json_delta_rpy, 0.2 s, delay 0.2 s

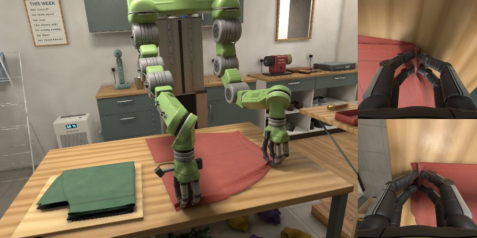R 638 -169 18, 0 0 -100, -99 -13 0, 0, tips 18 -4 148, 18 12 147, -18 11 148, -18 -6 148. L 498 218 17, 0 0 -100, 98 17 0, 1, tips 18 6 146, 18 -11 146, -18 -9 146, -18 7 147. Base. Camera 1246 -297 488, -93 18 -31, 21 97 -7

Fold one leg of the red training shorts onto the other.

{"right": {"position": {"x": -0.5, "y": 0.0, "z": 13.6}, "rotation": {"roll": -0.1, "pitch": -1.1, "yaw": 0.1}}, "left": {"position": {"x": 0.1, "y": -0.3, "z": 6.2}, "rotation": {"roll": -0.1, "pitch": -0.9, "yaw": -0.5}, "grip": 0.00}}
